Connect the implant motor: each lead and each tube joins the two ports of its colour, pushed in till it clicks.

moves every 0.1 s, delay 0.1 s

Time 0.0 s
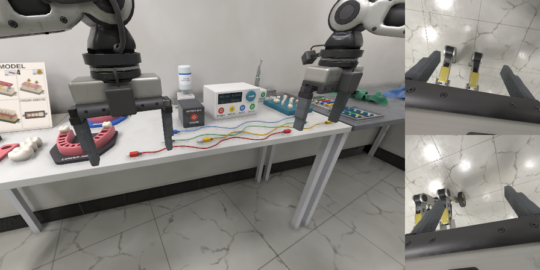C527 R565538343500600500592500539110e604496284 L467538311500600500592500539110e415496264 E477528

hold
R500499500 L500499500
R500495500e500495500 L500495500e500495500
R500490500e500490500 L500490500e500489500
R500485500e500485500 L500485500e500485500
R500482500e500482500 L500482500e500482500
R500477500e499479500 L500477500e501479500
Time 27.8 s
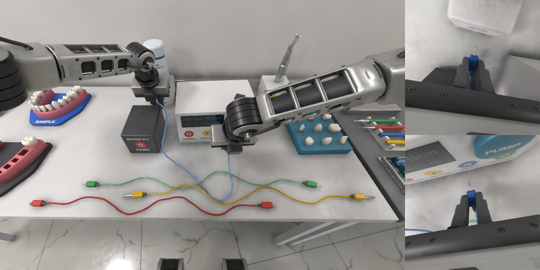C550 R516604329498593536600499507014e582522303 L455604375500597522600500501014e418529304 E500550

R500500500
L500500501
R500500502 L499500505
R500500504499500501500 L498501509
R501500508 L498501512
R502500510 L498500512
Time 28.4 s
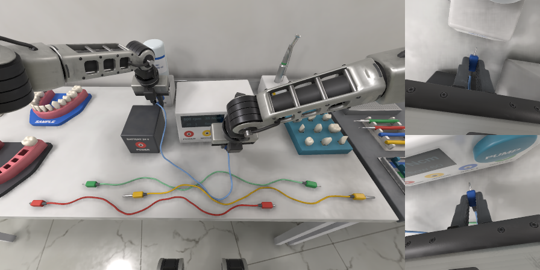C550 R516604331497593535600500507014e582522303 L455604377500598522600500501014e420529305 E500550

R501500510 L499500511
R500500509 L500500509
R500500507e497496501 L500500509
R500500505 L500500510
R500500505 L500500512
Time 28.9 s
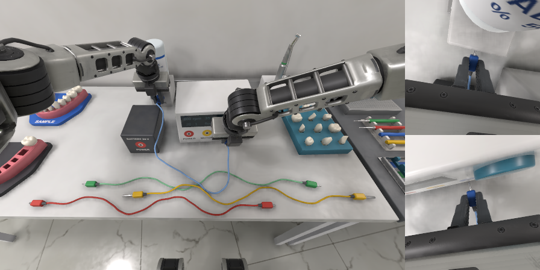C550 R516603335497593535600500507014e582521303 L454603382500598522600500501014e426531306 E500550

R500500505 L500500512
R500500504 L500500511
R500500504 L500500510
L500500510
L500500510503500500500
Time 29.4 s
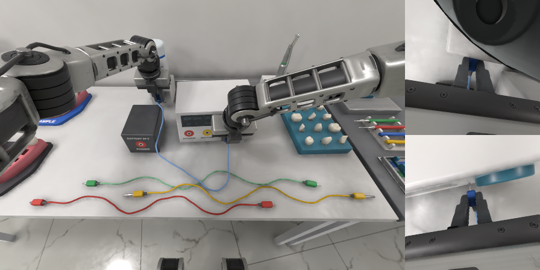C550 R516603337497594535600500507014e581521304 L454603385500598520600500501014e434534308 E500550

hold
hold
R500501506 L500500508
R499501510 L500500507
R499500511 L500500505
R499500510 L500500504
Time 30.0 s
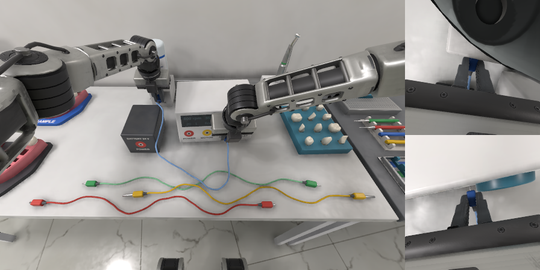C550 R516603339497594535600500507014e581521304 L454603385500598520600500501014e433534307 E500550

R499500512 L501500502
R500500512 L501500501
R500500511 L501499500
hold
L501499500
